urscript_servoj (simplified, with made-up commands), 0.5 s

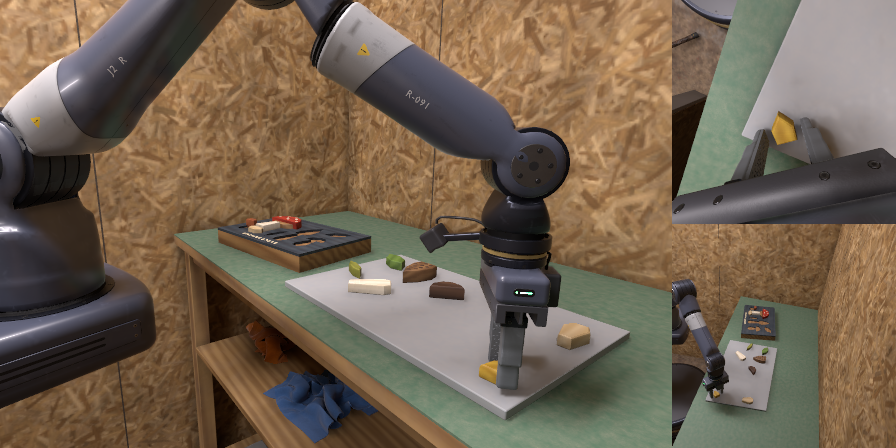R joints 58 60 63 0 57 3, 359 -481 32, 0 0 -100, 88 48 0, 42. Torso joints 499. Camera -89 -609 286, 75 62 -22, 64 -77 0
servoj([1.0154, 1.0414, 1.1042, 0.0006, 0.9936, 0.0509])
rq_move(159)
set_torso([0.499])

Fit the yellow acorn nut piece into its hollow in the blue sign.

servoj([1.0153, 1.0405, 1.1056, 0.0005, 0.9946, 0.0511])
rq_move(217)
